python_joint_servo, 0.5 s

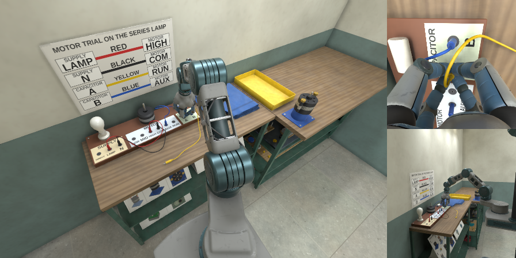R joints 26 -16 44 83 -3 46 -149, 696 -147 55, 14 1 -99, -78 62 -10, 5, tips 0 -12 157, 12 0 156, 0 12 157, -12 0 157. Torso joints 579. Base. Camera 9 129 750, 60 -29 -74, -44 -90 0
arm.servo_j([0.459, -0.281, 0.767, 1.441, -0.056, 0.801, -2.606])
arm.gripper.move(0.005)
arm.move_thumb(0.000, -0.012, 0.157)
arm.move_index(0.012, 0.000, 0.156)
arm.move_middle(0.000, 0.012, 0.157)
arm.move_ring(-0.012, 0.000, 0.157)
torso.move(0.579)
base.move(0.000, 0.000, 0.000)

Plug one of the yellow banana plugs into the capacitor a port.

arm.servo_j([0.458, -0.280, 0.785, 1.437, -0.055, 0.790, -2.607])
arm.gripper.move(0.000)
arm.move_thumb(0.000, 0.009, 0.144)
arm.move_index(-0.016, 0.000, 0.137)
arm.move_middle(0.000, -0.019, 0.136)
arm.move_ring(0.018, 0.000, 0.136)
